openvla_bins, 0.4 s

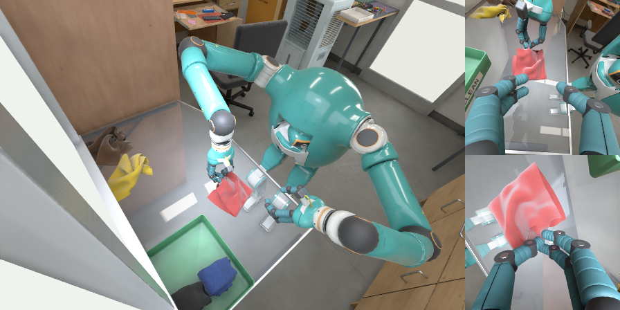R -45 75 784, -7 70 71, -90 26 -35, 0, tips 0 -5 144, 12 6 146, -12 -1 145. L 132 124 646, -52 -16 84, 72 -61 33, 44, tips 0 31 146, 12 -30 146, -12 -30 146. Base. Camera 1574, 12 -61 -78

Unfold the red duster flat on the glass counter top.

133 105 99 114 128 126 0 128 128 128 128 128 128 128 128 128 128 128 128 128 128 128 90 128 128 128 128 128 128 128 128 128 128 128 128
